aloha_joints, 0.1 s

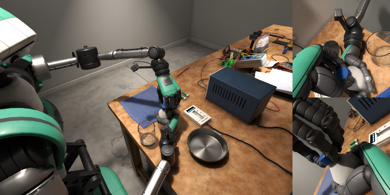R joints 11 45 -22 105 130 -22 0, 511 -110 76, 8 99 -6, 100 -8 1, 11, tips 14 22 122, 20 53 123, 4 43 121, -12 51 119, -30 64 109. L joints 90 3 -76 61 105 -73 -49, 505 -147 130, 0 0 -100, 22 98 0, 17, tips 28 -32 123, 22 -67 126, 3 -60 123, -12 -58 122, -28 -60 109. Torso joints 243. Camera 197 -520 594, 39 66 -64, 82 -56 -9
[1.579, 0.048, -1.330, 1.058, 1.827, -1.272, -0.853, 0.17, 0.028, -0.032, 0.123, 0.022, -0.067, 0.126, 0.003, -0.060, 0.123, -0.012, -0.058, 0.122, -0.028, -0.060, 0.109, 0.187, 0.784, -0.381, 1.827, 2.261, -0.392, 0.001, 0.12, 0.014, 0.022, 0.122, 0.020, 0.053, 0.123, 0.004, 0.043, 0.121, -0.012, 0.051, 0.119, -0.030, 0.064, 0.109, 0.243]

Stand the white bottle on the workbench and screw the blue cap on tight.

[1.581, 0.040, -1.331, 1.049, 1.831, -1.284, -0.866, 0.02, 0.022, -0.042, 0.120, 0.021, -0.058, 0.124, 0.004, -0.058, 0.122, -0.012, -0.058, 0.122, -0.027, -0.060, 0.109, 0.201, 0.781, -0.385, 1.808, 2.266, -0.424, 0.001, 0.00, 0.014, 0.033, 0.120, 0.020, 0.047, 0.121, 0.004, 0.042, 0.120, -0.011, 0.050, 0.119, -0.030, 0.063, 0.109, 0.243]
